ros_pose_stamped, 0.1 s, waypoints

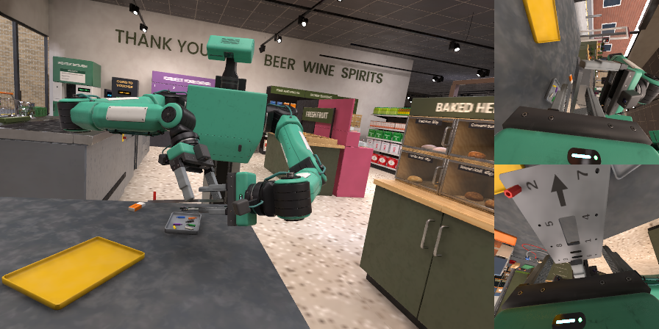R 690 -10 142, 47 43 -77, -83 50 -22, 100. L 695 -5 135, -46 -85 -25, -32 -11 94, 36. Camera 1326 49 343, -98 5 -18, 3 99 11
right_pose: {position: {x: 0.6896, y: -0.0097, z: 0.1422}, orientation: {x: -0.494, y: 0.801, z: 0.065, w: 0.332}}
right_gripper: {position: 0.0995}
left_pose: {position: {x: 0.6955, y: -0.0046, z: 0.1345}, orientation: {x: 0.740, y: -0.281, z: -0.081, w: 0.606}}
left_gripper: {position: 0.0357}

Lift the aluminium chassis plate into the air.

right_pose: {position: {x: 0.6895, y: -0.0099, z: 0.1426}, orientation: {x: -0.494, y: 0.801, z: 0.064, w: 0.331}}
right_gripper: {position: 0.0894}
left_pose: {position: {x: 0.6916, y: -0.0115, z: 0.1324}, orientation: {x: 0.740, y: -0.284, z: -0.077, w: 0.605}}
